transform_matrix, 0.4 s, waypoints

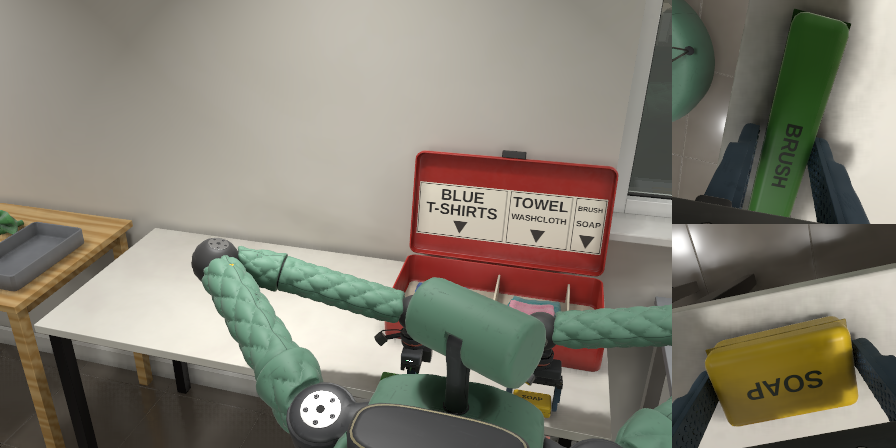R 530 -122 24, 0 0 -100, -4 100 0, 96. L 521 172 22, 0 0 -100, 100 5 0, 36. Base. Camera -812 -110 1146, 84 30 -44, 33 -95 -3
right matrix: -0.999 -0.043 -0.003 0.530 -0.043 0.999 0.000 -0.122 0.003 0.000 -1.000 0.024; gripper: 0.096
left matrix: -0.052 0.999 -0.004 0.521 0.999 0.052 -0.002 0.172 -0.002 -0.004 -1.000 0.022; gripper: 0.036
base: 0.000 0.000 0.000

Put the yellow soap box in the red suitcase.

right matrix: -0.999 -0.043 -0.004 0.531 -0.043 0.999 -0.001 -0.122 0.004 -0.001 -1.000 0.024; gripper: 0.087
left matrix: -0.052 0.999 -0.005 0.521 0.999 0.052 -0.003 0.171 -0.002 -0.005 -1.000 0.022; gripper: 0.029
